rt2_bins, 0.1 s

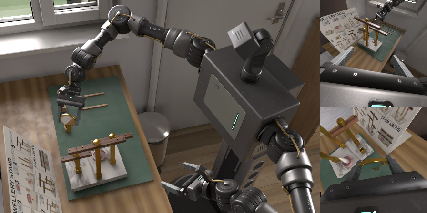R 623 -383 161, 45 57 -69, 78 -62 0, 70. L 416 141 356, 33 -83 -46, -94 -30 -13, 110. Base. Camera 886 645 1503, -38 -53 -76, -87 49 9

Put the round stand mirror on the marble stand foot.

0 130 143 129 128 128 142 116 128 128 128 128 128 128 0 128 128 128
